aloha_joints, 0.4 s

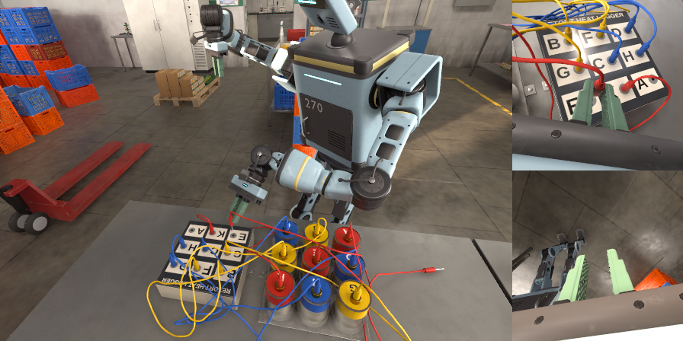R joints 143 75 -94 115 115 -115 46, 329 -386 437, 0 0 -100, 0 -100 0, 26. L joints 72 23 -75 97 15 -87 82, 589 113 147, 72 17 -67, 24 -97 2, 12. Torso joints 491. Base. Camera 820 614 710, -44 -68 -58, -82 57 -4
[1.265, 0.399, -1.301, 1.686, 0.253, -1.522, 1.434, 0.11, 2.491, 1.301, -1.647, 2.015, 2.008, -2.000, 0.806, 0.24, 0.491, 0.000, 0.000, 0.000]

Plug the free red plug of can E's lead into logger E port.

[1.256, 0.399, -1.306, 1.677, 0.248, -1.509, 1.437, 0.00, 2.490, 1.301, -1.648, 2.014, 2.008, -1.999, 0.806, 0.24, 0.491, 0.000, 0.000, 0.000]
